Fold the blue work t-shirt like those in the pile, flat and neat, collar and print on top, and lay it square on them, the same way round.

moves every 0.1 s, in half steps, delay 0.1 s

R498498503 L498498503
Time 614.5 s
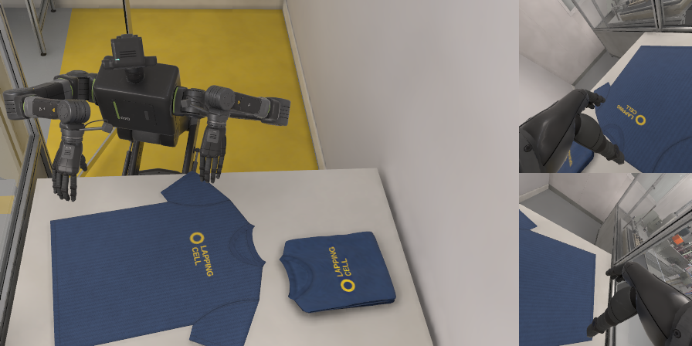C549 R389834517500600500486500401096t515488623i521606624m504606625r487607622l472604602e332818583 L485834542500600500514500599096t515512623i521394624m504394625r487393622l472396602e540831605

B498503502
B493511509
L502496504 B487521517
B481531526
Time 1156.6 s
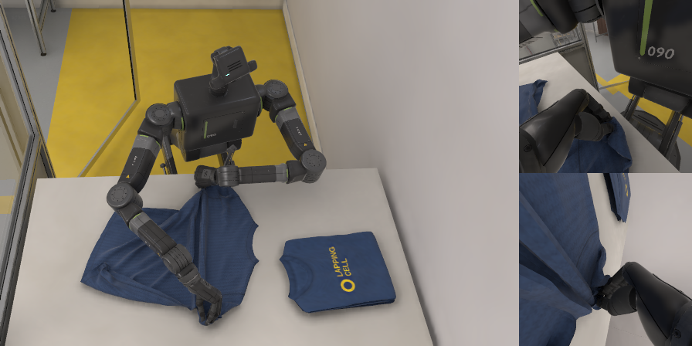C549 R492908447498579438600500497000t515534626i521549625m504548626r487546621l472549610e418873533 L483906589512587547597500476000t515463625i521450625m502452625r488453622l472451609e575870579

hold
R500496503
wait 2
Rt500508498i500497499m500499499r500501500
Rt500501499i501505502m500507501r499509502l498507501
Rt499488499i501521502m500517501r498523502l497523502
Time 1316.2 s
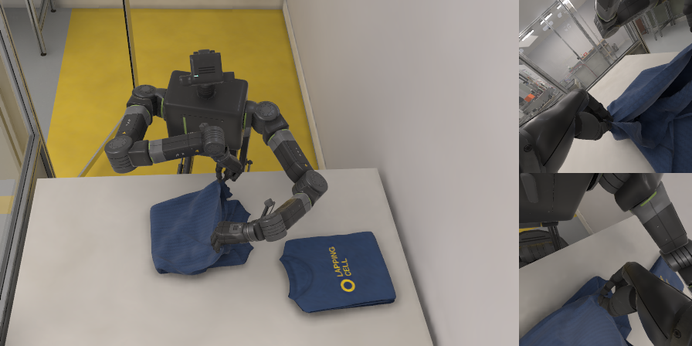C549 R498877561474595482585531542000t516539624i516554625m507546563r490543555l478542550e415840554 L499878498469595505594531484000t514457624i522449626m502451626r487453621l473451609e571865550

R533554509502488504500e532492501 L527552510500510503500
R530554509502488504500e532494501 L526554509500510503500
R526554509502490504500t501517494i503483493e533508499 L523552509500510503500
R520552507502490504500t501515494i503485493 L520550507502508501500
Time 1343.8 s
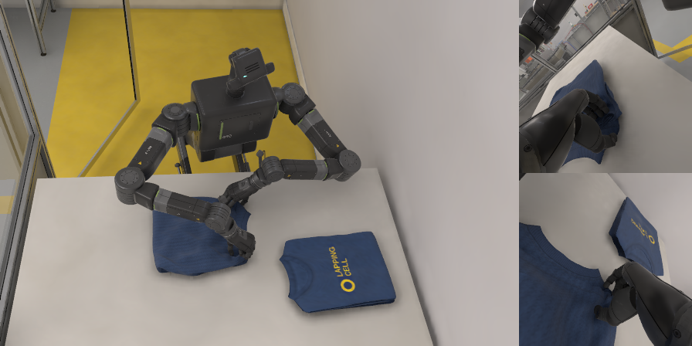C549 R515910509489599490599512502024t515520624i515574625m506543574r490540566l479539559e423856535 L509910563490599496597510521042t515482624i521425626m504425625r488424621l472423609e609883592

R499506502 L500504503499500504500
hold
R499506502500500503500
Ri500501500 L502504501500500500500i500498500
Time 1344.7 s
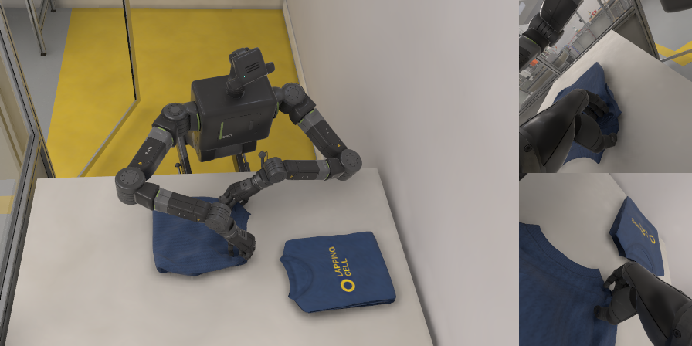C549 R515911509488599490599512502024t515519625i515574625m506543574r490540566l479539559e424856535 L510910563486599495597514521042t515481624i521424625m504424625r488424621l472423609e611884594

Rt500500499
hold
Ri500502500 Lt500501500m500501501
Rt500501500i500498500 Lt500499500i500501500r500501500l500502500
Rt500504500i500495500 Lt500496500i500505500m500505500r500505500l500506500
L499506502m500506499
Rt500504501i500494500 Lt500496500i500505500m500506499r500505500l500506500
Rt500504501i500494500 Lt500496500i500506500m500506500r500505500l500505500
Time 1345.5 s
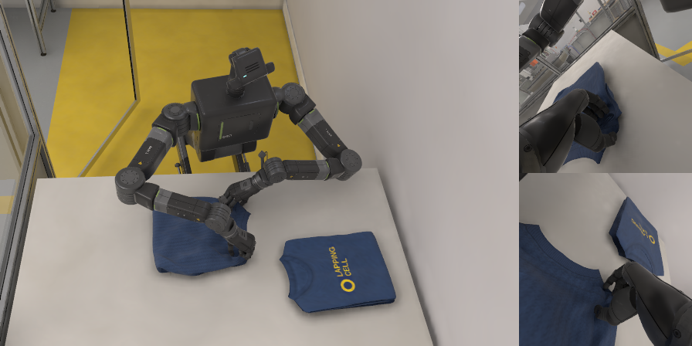C549 R515911509489599490599512502021t515521624i515571626m506543574r490540566l479539559e424856535 L509910563486599495597515521037t515479624i521426626m504428626r488428621l472428609e611884594

Rt500505500i500494500 Lt500496500m500505500r500505500l500505500
Rt500506500i501493500 L503508502t500496500i500506500m500505500r500505500l500505500
R499508502t500507499i501493499 Lt500496500i500507500m500506500r500505500l500505500
Rt500507499i501492499 Lt500496500i500504500m500506500r500505500l500505500
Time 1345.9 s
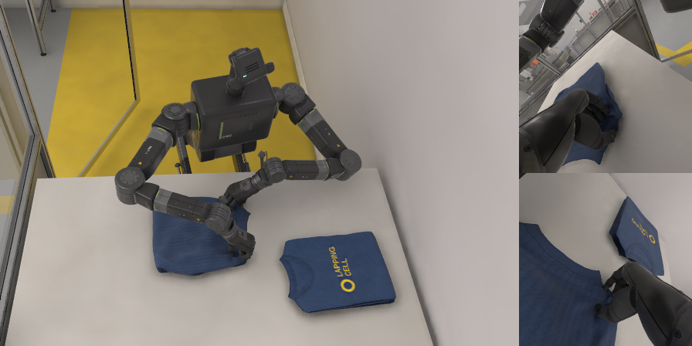C549 R515911509488599490599512502017t515523625i515566626m506543574r490540566l479539559e424856535 L509910563486599495597515521029t515475624i521429626m504433626r488434621l472434609e610885594

Rt500503499i500493499 Lt500495500i500501499m500506499r500505500l500505500
Ri500495500 L504508501t500495500m500507499r500505500l500505500
Ri501495500 Lt500495500m500507499r500505500l500505500
Rt501502500i501495500 Lt500495500i501500500m500501499r500505500l500505500
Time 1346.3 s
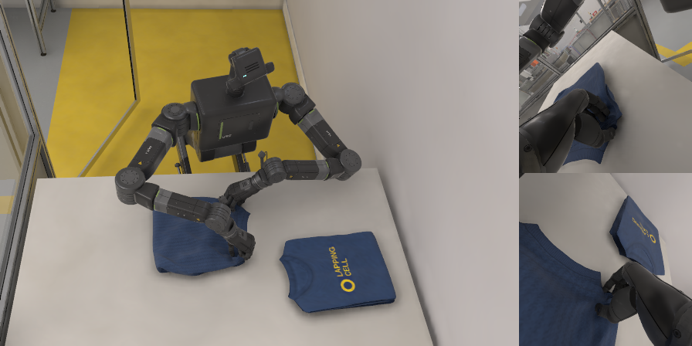C549 R515911509488599490599513502012t514524625i516559626m506543574r490540566l479539559e424856535 L509910563486599495597515521022t515470625i520430625m504437626r488440622l472440609e611885594

R499504502i501494500 Lt500494500r500505500l500505500
Ri501494500 Lt500494499r500505500l500505500
R499506502i501492498 Lt500493499r500505500l500505500
Rt501507499 Lt500494499m500501500r500506500l500504500
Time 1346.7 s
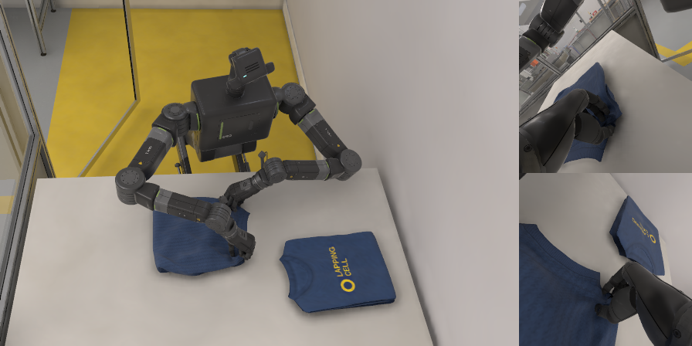C549 R515911509488599490599513502011t515523625i516555627m506543574r490540566l479539559e424856534 L509910563486599495597515521017t515466625i521430625m504436625r487446622l472447609e611884594

Rt502520495i503483493m500500498r500500498l500500499 Li500499500r500505500l500503500
Rt503534489i505474486m500500497r500500497l500500497 Lt500495500
Rt504538485i506472482m500500497r500500497 Lt501495500
Rm500500497r500500497l501500497 Lt501494500
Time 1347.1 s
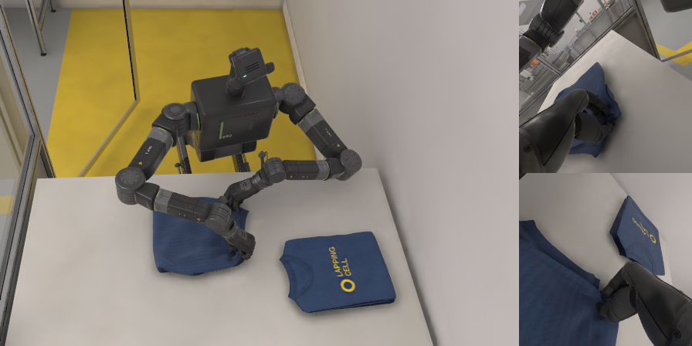C549 R515911509488599490599513502001t514527624i518542622m506543572r490540564l479539558e424856535 L509910563486599495597515521015t514462625i521429625m504436626r487452622l472451609e611884594

Rm500500497r500500497 Lt501492499
Rt505536485i506473482m500500497r500500497l501501498 L500506503t501492499
Rm500500497r500500497l500500498 Lt501493497i500502500m500502499r500487499l499492501
R499506502t505536485m500500497l500500498 Lt502481492i500509499m501506498r500486499l500485500
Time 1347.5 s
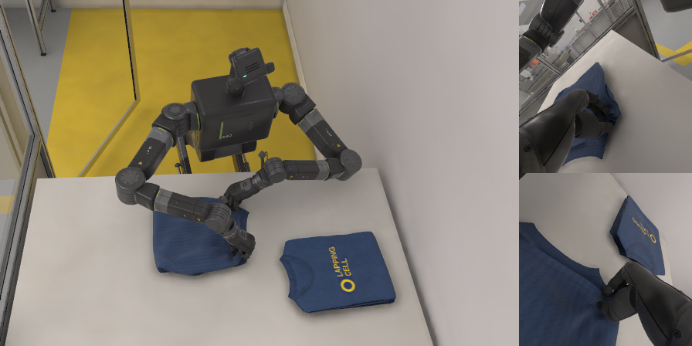C549 R515911509487599490599513502000t514530624i518543623m506543568r490540561l479540555e424856535 L509910563486599495597515521012t515459626i521428625m504435626r487452622l472451609e611884594

Rm500500497r500501497l500500498 Lt504470484i500515496m501510496
Rt505536485m500500497l500501498 Lt505468482i500517495m501511496
R500506500m500501498 Lt505471484
Rr500501499l500501499 L500508503i499515496
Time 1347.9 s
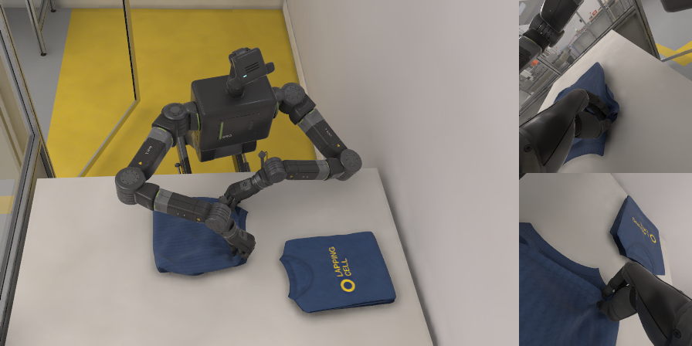C549 R515911509488599490599513502000t514530624i518543623m506543565r490541557l479540552e424856535 L509910563486599495597515521004t515452623i521431625m504436625r487438621l472437609e611884594

Rm500501499l500501499
Rm500501499r499501499
Rr499501499
Rr499502499 L500506503
hold
Rr500501500
L500508503
hold
hold
L500506503
hold
hold
hold
L500508503
hold
hold
L500506503
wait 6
R499502502500500497500 L500502503
R499496502 L500496503501500496500
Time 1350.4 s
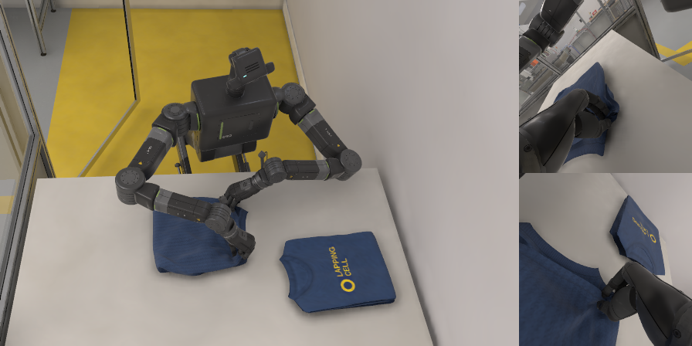C549 R515911509488599490599513502000t514530624i518544623m506545563r490543556l478542551e424856535 L509910563486599495597515521003t515452623i521431625m504435625r487438621l472436609e611884594

R497484500501500496500 L498484503
R497472500499500494500t505536485 L496474505501500496500
R497464500500500493500 L496466505499500494500
R497462500500500493500 L496462505499500494500
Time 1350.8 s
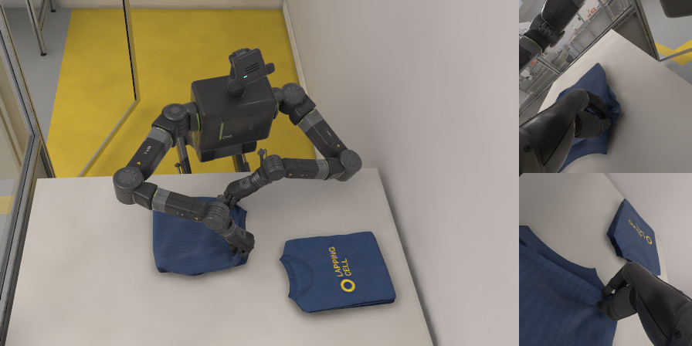C549 R515908508491599490600510502000t514531624i518544623m506545563r490543556l478542551e422856535 L509907563489599495597512521003t515451622i521431625m504435626r487438621l472436609e610882592

R497462500499500494500 L496462502499498494500
R497466500499500494500 L498466503501498496500
R499472502 L498474503501500496500
R500480500500500497500 L500482503
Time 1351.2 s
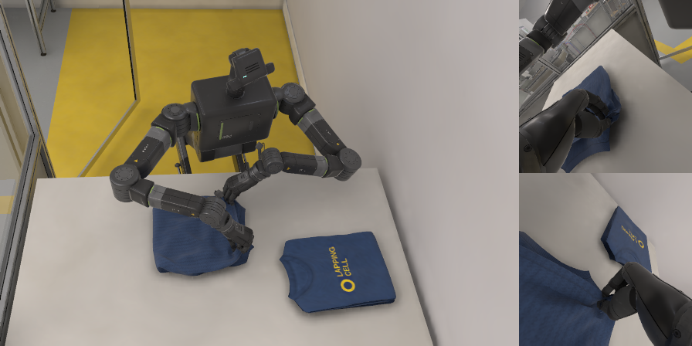C549 R514901508495599489600505502000t514532624i518545623m506545563r490543556l478542551e420854536 L509900564492600495597509521003t515451622i521431625m504435626r487438621l472436609e608877589

L499488502
L500494503
R500498503
hold
hold
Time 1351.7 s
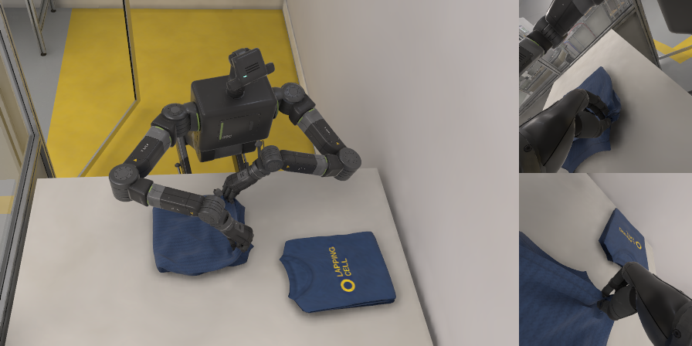C549 R514899508496599489600505502000t514532624i518545623m506545563r490543556l478542551e420854536 L508898564493600495597508521003t515451622i521431625m504435626r487438621l472436609e607875587

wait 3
R500502503
R500506503501500498500
R499512504501500496500
R498518503499500494500
R498520503499500494500
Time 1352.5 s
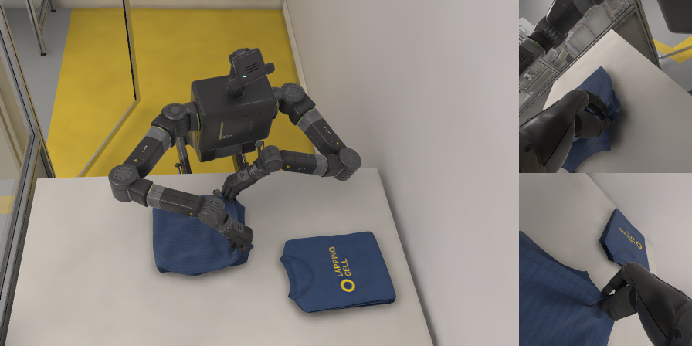C549 R514901508497599490600503502000t514532624i518545623m506545563r490543556l478542551e419855537 L508899564493600495597508521003t515451622i521431625m504435626r487438621l472436609e607875588

R498522503500500493500
R498522503
R498520503499500494500
R499516502
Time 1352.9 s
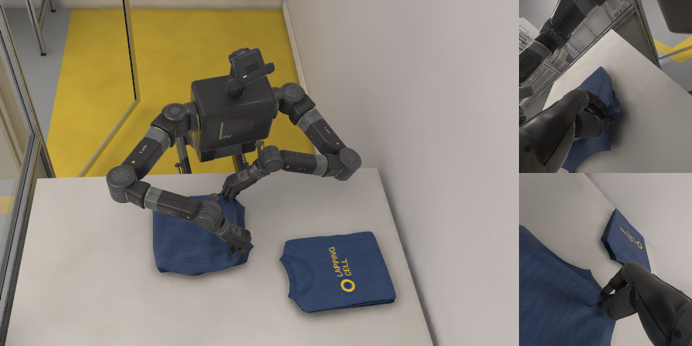C549 R513905508501599490600499502000t514532624i518545623m506545563r490543556l478542551e417858538 L508899564493600495597508521003t515451622i521431625m504435626r487438621l472436609e607875588

R499510502501500496500
hold
hold
hold
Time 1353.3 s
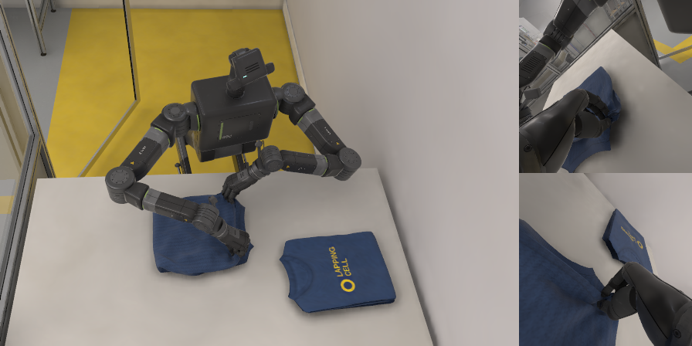C549 R513908509504599490600496502000t514532624i518545623m506545563r490543556l478542551e415860538 L508899564493600495597508521003t515451622i521431625m504435626r487438621l472436609e607875588

hold
Rt505532487i505475485m500500501r500500501l500500501
Rt503517494i501494496m500499505r500499502l501499503
Rt502499499i498516501m500501507r500499505l501498507
Rt501493500i497522502m500499509r500498505l500498505
Rt502490501i498524501m500499507
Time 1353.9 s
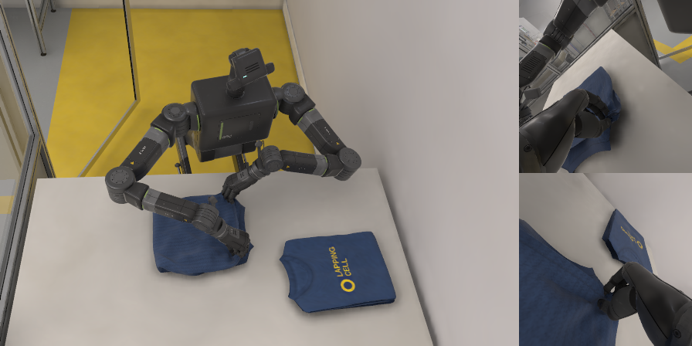C549 R513908508504599490600496502001t514533623i517553624m506545569r490542560l479540556e415860538 L508899564493600495597508521003t515451622i521431625m504435626r487438621l472436609e607875588

Ri499514501r500500502l500500502
Rt500497500i500504500r500500502
Ri500499500r500500502l501500502
Ri500498500r500500502
Rr500500502
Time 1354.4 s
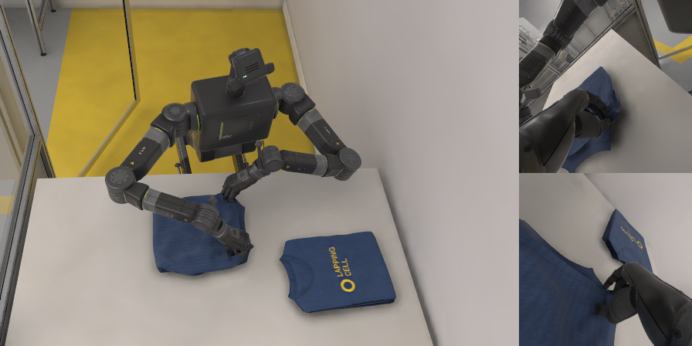C549 R513908508504599490600496502017t515524624i515570625m507544574r490541564l479539559e415860538 L508899564493600495597508521003t515451622i521431625m504435626r487438621l472436609e607875588

Rt500501500r500499502
Rt500505499i500495499m500500499r500499500l500500499
R503496502t501508498i501492498m500500497r500500497l501500497
R503492502500500503500t501507499
R508484503500502503500t500502500i500498500m500500497r500500497l501500497e509484494
R510476503502506504500t499499501i499502501m500500497r500500497
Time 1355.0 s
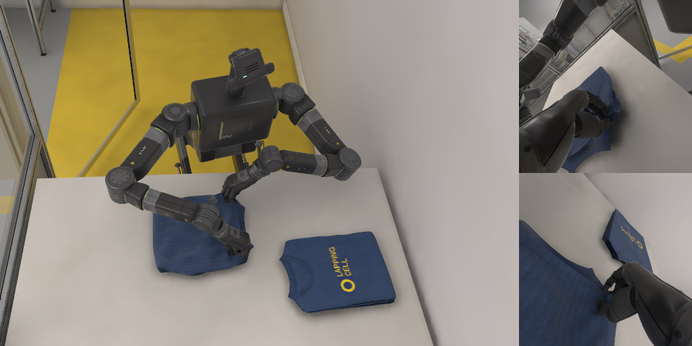C549 R513908509503599490600497502007t516531623i516563624m507544572r490541563l479539557e416860538 L508899564493600495597508521003t515451622i521431625m504435626r487438621l472436609e607875588

R512470504504508505500t499493502i499507502m500500502r500500502l500500503
R513466502505508506500m500500502r500501504
R510464503506510505500
R508464503508512506500t500498500i500501500m500500502r500500502
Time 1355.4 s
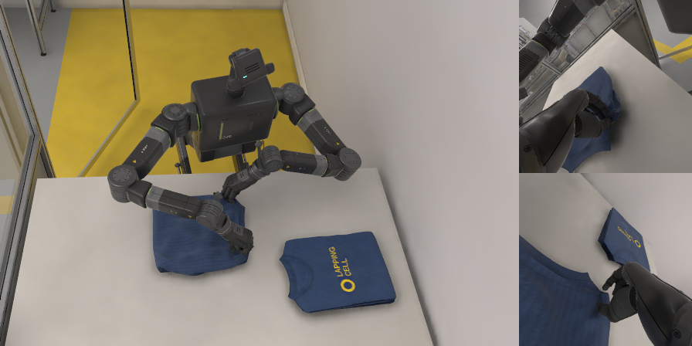C549 R515903509500600493600500497014t515526624i515568626m507543572r490541564l479539558e419856537 L508899564493600495597508521003t515451622i521431625m504435626r487438621l472436609e607875587

R506466505507514507500l500500501
R506468505507512507500
R505472504505510506500
R504476505505508504500
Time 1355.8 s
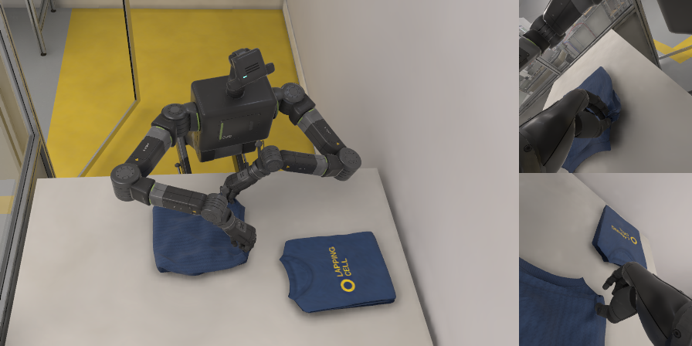C549 R516896509495600498599505489017t515525624i515569626m507543574r490541566l479539560e421852535 L508899564493600495597508521003t515451622i521431625m504435626r487438621l472436609e607875587

R502484504503506502500
hold
hold
hold
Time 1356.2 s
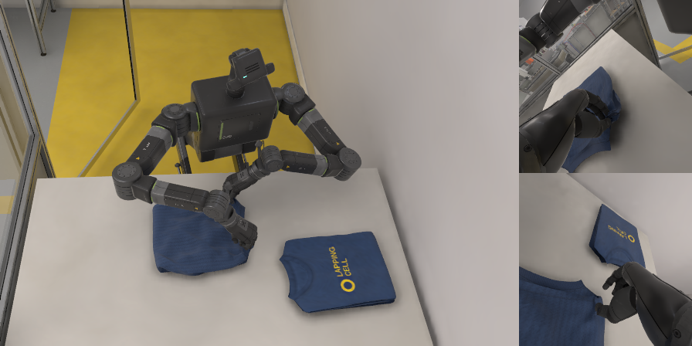C549 R517893510493600501599507485017t515525624i515569626m507543574r490541566l479539560e423850535 L508899564493600495597508521003t515451622i521431625m504435626r487438621l472436609e607875587

Rt500499500i500502500m499500501
Rt500491501i500511501m499499510r500500503l500499501
Rt500478501i500521501m498511532r499501525l502497513
Rt501472500i503529499m498540547r496526550l499509537
Rt500473497i502523497m498560537r496552550l493542546
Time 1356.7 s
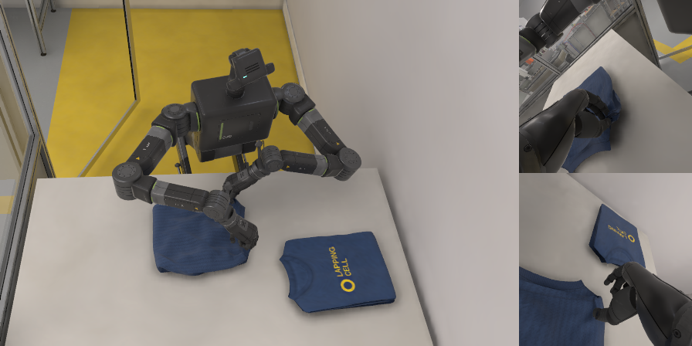C549 R517893509493600501599507485042t515510626i515586627m505547598r490539583l480536569e423850535 L508899564493600495597508521003t515451622i521431625m504435626r487438621l472436609e607875587

Rt500483497i505513498m500550516r498562527l491562528
Ri504506499m500523501r501534506l495549505
Rm500508500r501517498l499523494
Rr500508498l500510495
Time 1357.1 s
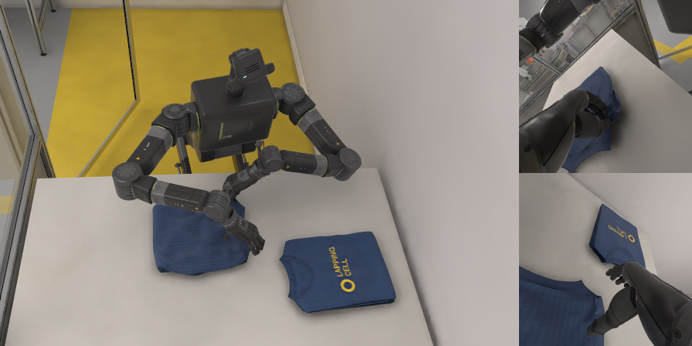C549 R517893509493600501599507485096t515488623i521606624m504603625r487600623l472596606e423850535 L508899564493600495597508521003t515451622i521431625m504435626r487438621l472436609e607875587

Rl500506497
Rm500501500l501503499
Rl500502499
hold
hold
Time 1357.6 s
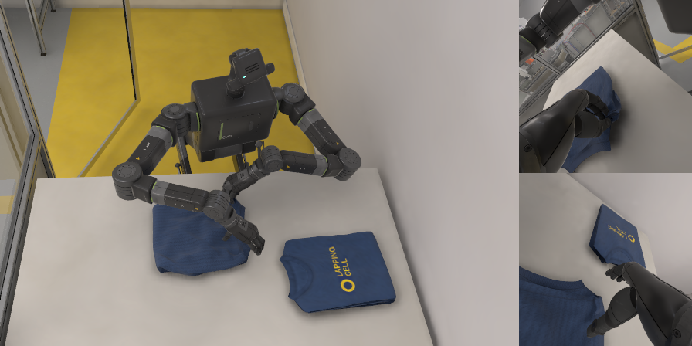C549 R517893509493600501599507485096t515488623i521605624m504606626r487607622l472604602e423850535 L508899564493600495597508521003t515451622i521431625m504435626r487438621l472436609e607875587

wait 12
R502500501t500511502i500494501m500494500r500494500l501496502
R502502501t500516502i500489501m500489500r500489500l501492504
R502504501t500515501i500489500m500489500r500488500l500492504
Rt500511500i500493499m500489500r500488500
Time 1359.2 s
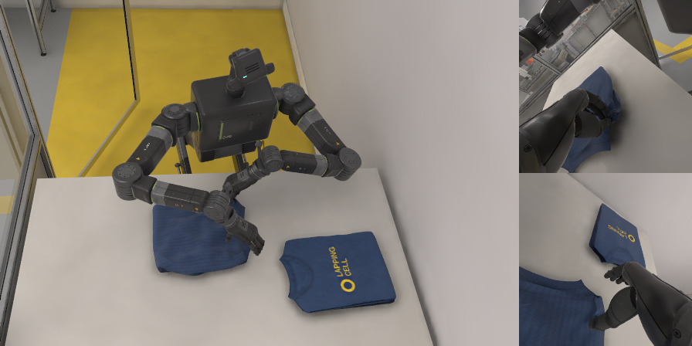C549 R517894509493600501599507485081t515500625i521595627m504598626r487598622l472599605e423850535 L508899564493600495597508521003t515451622i521431625m504435626r487438621l472436609e607875587

R502502501500502503500t500510499i500492499m500488499r500488500l500494503
R502504501t500512500i500489500m500488500r500488500l501491503
R502504501t500512500i500488500m500488500r500488500l501486502
R502504501t500509500i500488500m500488500r500488500l500486501
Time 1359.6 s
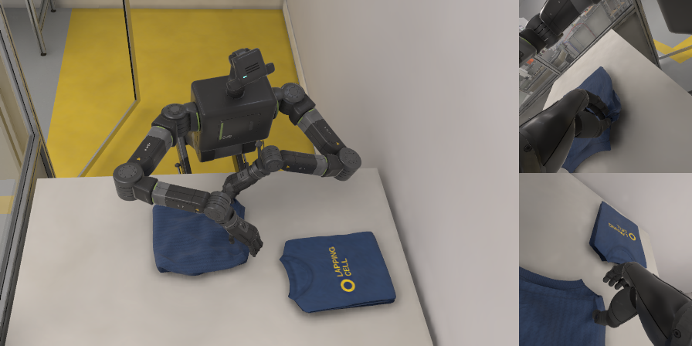C549 R517895509492600501598508484054t515514624i521583625m504583625r487583622l473589609e423850535 L508899564493600495597508521003t515451622i521431625m504435626r487438621l472436609e607875587

R502502501t500501500i500498500m500499500r500495500l500492500
R500502503t501512498i500493499m500497499r500496500l500494500
R500502503500502500500t500502500i500496500m500496500l500498500
R502504501t501506499i500494500m500496500l500498500
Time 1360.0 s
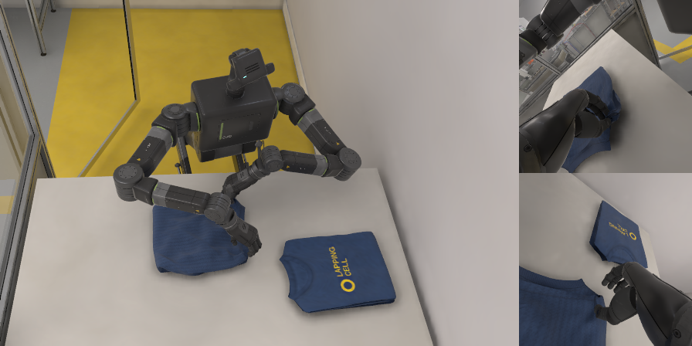C549 R517896509492600501598508484036t515524624i521574625m504576625r487574622l473576609e424851535 L508899564493600495597508521003t515451622i521431625m504435626r487438621l472436609e607875587

R502504501t501516496i500489498m500493499
R502502501499500502500t499500500i500499500m500499500
R502502501t499492501i500504500
R502502501500502503500i500506501
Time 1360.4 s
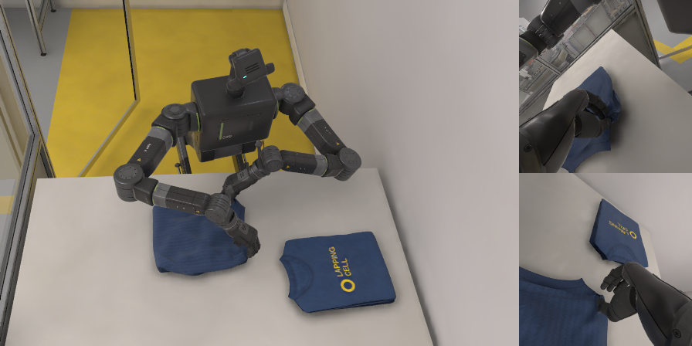C549 R517897509491600501598509483024t515530623i521568625m504571625r487573622l473575609e424851535 L508899564493600495597508521003t515451622i521431625m504435626r487438621l472436609e607875587

R502504501t500494501
R500504503
R500504503
R500504503
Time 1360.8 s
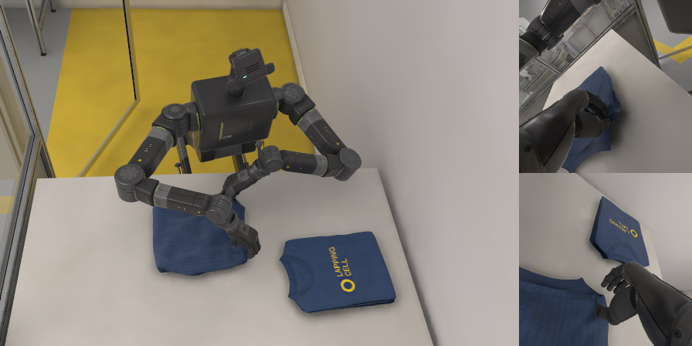C549 R517898509490600502598510482036t515521624i521572625m504572625r487573622l473575609e424852534 L508899564493600495597508521003t515451622i521431625m504435626r487438621l472436609e607875587

R502506501
R502510501499502502500
R502514501e507498497
R500514503
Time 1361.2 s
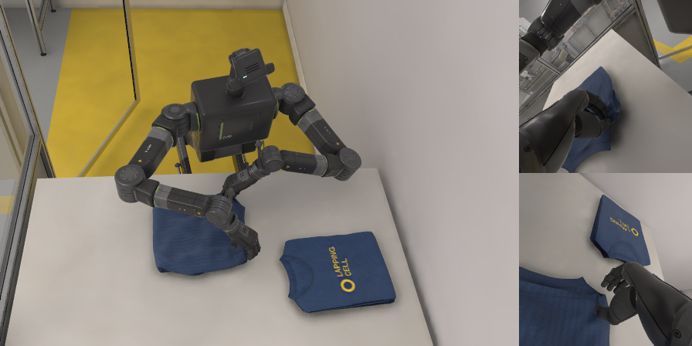C549 R517900508490599502598510482036t515521624i521572625m504572625r487573622l473575609e424852534 L508899564493600495597508521003t515451622i521431625m504435626r487438621l472436609e607875587

R502514501502500501500
R499514502
R499516502
R499514502
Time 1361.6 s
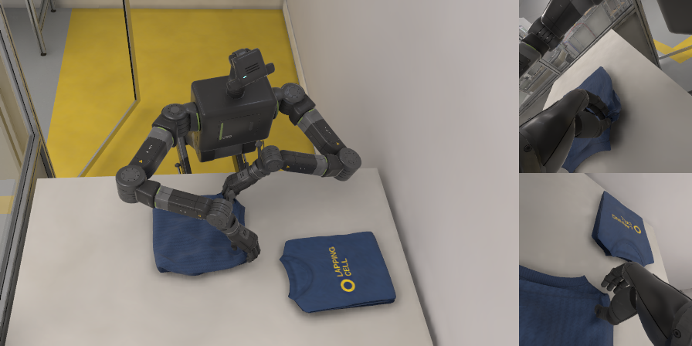C549 R517904508489599503598511482036t515521624i521572625m504572625r487573622l473575609e425853534 L508899564493600495597508521003t515451622i521431625m504435626r487438621l472436609e607875587

R502514501499500502500
R502514501
R500516503
R499514502
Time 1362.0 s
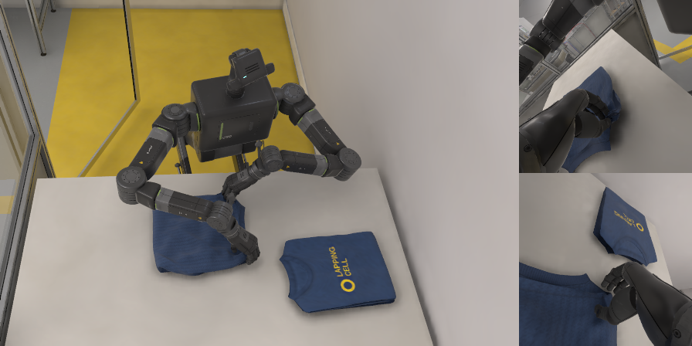C549 R517907508488599502598512482036t515521624i521572625m504572625r487573622l473575609e425854534 L508899564493600495597508521003t515451622i521431625m504435626r487438621l472436609e607875587

hold
hold
R500498503
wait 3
R500502503
R500504503
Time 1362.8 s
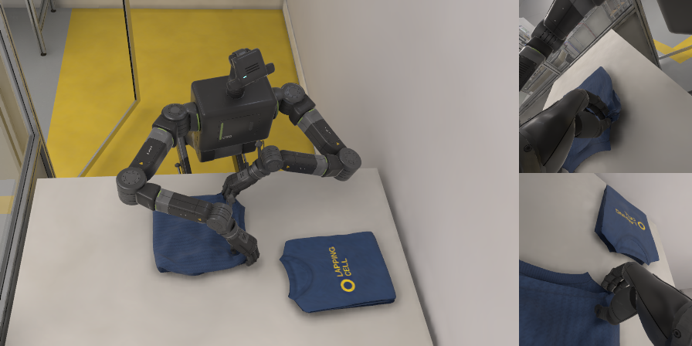C549 R517909508488599502598512481036t515521624i521572625m504572625r487573622l473575609e425855534 L508899564493600495597508521003t515451622i521431625m504435626r487438621l472436609e607875587

R500506503
R499506502
R499506502
R500506503
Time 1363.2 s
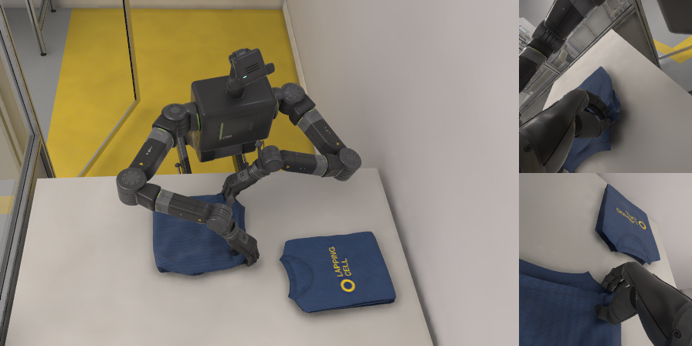C549 R517910508488599502598512482036t515521624i521572625m504572625r487573622l473575609e425856534 L508899564493600495597508521003t515451622i521431625m504435626r487438621l472436609e607875587

R500504503
R500506503
Rt501501500
Ri500501500
hold
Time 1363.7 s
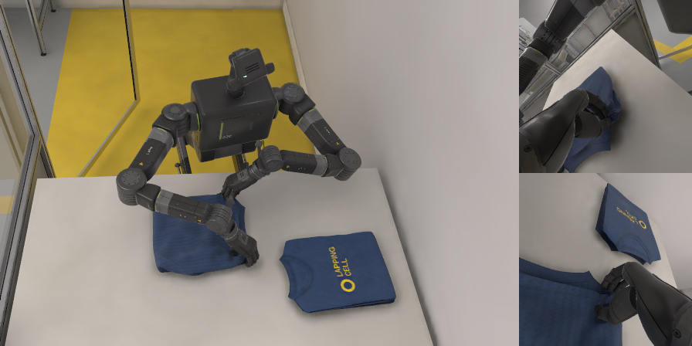C549 R517911508489599502598511481036t515520624i521572625m504572625r487573622l473575609e425856534 L508899564493600495597508521003t515451622i521431625m504435626r487438621l472436609e607875587

Rm500501501
Rt501502500
Ri500501501
hold
Rm500502501
Rt500504500i500498500m500498500r500497500l500498500
R500506503500500503500t500505500i500494500m500495500r500495500l500496500
Rt500505500r500495500l500496500
R499506502502500504500t500506500i500494500m500495500r500495500l500496500
R499506502502500504500t500506500i500494500m500495500r500495500l500495500
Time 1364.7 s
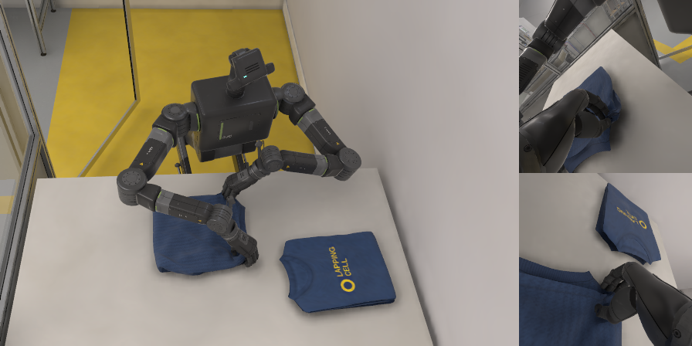C549 R517911508488599502598512482030t515522625i521567626m504568625r487569622l472572609e425856534 L508899564493600495597508521003t515451622i521431625m504435626r487438621l472436609e607875587

Rt500507500i500494500m500495500r500495500l500495500
R500506503499500504500t500503499i500494499m500495500r500495500l500495500
R500506503499500504500i500494500m500495500r500495500l500494500
Ri500494500m500495500r500495500l500494500
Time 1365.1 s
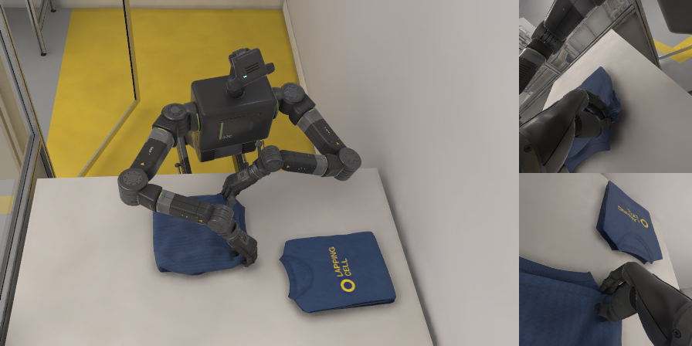C549 R517911508486599503597514482022t515524625i521560626m504562625r487562622l472566609e426856534 L508899564493600495597508521003t515451622i521431625m504435626r487438621l472436609e607875587

R499504502500500503500i500495500m500495500r500495500l500494500
Rt500502500i500494500m500495500r500494500l500494500
R499506502500500503500i500494500m500495500r500494500l500494500
R499506502502500504500i500493499m500495500r500494500l500494500
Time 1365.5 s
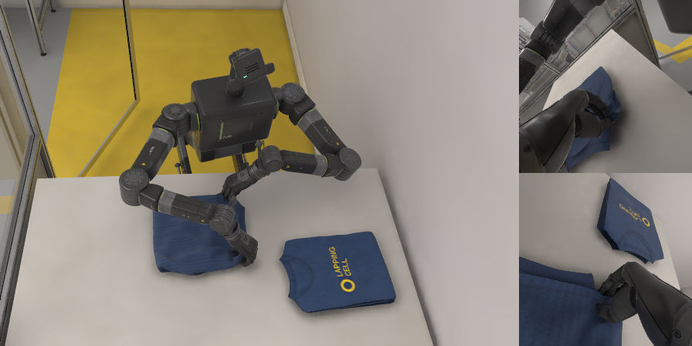C549 R517911508484599503597516482017t514523625i521554626m504556625r487556622l472558610e427856533 L508899564493600495597508521003t515451622i521431625m504435626r487438621l472436609e607875587

Ri500494498m500494500r500494500l501494500
R498506503500500503500m500494500r500495500l501495500
Rt501512498m500499499
Rt503525494i498491496m500496497
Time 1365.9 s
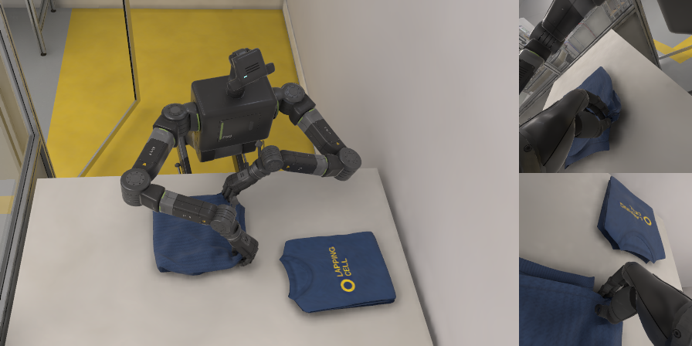C549 R517911508482598504597518482011t514522625i521548625m504549626r487549622l472551610e428855533 L508899564493600495597508521003t515451622i521431625m504435626r487438621l472436609e607875587

Rt504537488i498484493m501493496
Rt505537485i498482491m501492495
Rt505533486i499482491m501491496
hold
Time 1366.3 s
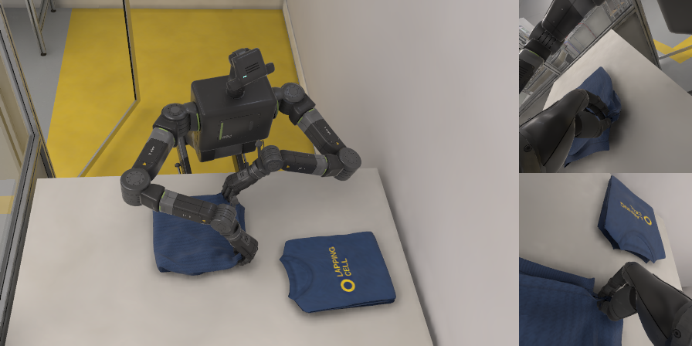C549 R517911508482598503597519482001t514532624i520546624m504549625r487547622l473549610e428855533 L508898564493600495597508521003t515451622i521431625m504435626r487438621l472436609e607875587

Rt505533485m501490495
Rt505534485m501490495
hold
hold
